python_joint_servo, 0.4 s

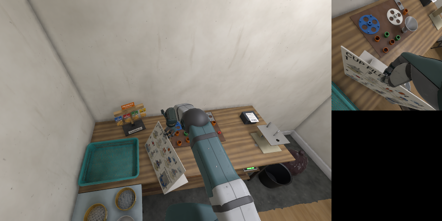R joints -25 72 66 42 87, 600 295 259, -29 53 -80, 38 -70 -60, 0, tips 14 40 124, 19 51 124, 1 53 125. Torso joints 935. Base. Camera 20 188 1128, 68 12 -72, 18 -98 0
arm.servo_j([-0.444, 1.250, 1.151, 0.739, 1.515])
arm.gripper.move(0.000)
arm.move_thumb(0.014, 0.040, 0.124)
arm.move_index(0.019, 0.051, 0.124)
arm.move_middle(0.001, 0.053, 0.125)
torso.move(0.935)
base.move(0.000, 0.000, 0.000)

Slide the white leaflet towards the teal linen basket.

arm.servo_j([-0.452, 1.320, 0.992, 0.831, 1.544])
arm.move_thumb(0.025, 0.075, 0.104)
arm.move_index(0.020, 0.034, 0.116)
arm.move_middle(0.005, 0.039, 0.117)
